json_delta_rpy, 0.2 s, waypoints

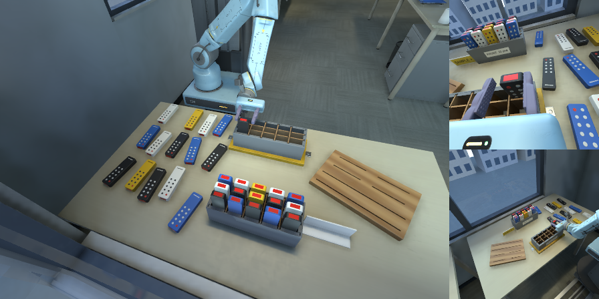R 443 297 138, 98 0 -20, 0 -100 0, 50. Base. Camera 999 465 624, -61 -26 -75, -33 94 -5

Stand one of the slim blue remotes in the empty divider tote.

{"arm": {"position": {"x": -2.6, "y": -1.0, "z": 28.2}, "rotation": {"roll": 0.4, "pitch": 0.9, "yaw": 0.0}}, "base": {"forward": 0.0, "left": 0.2, "turn_left": 0.0}}
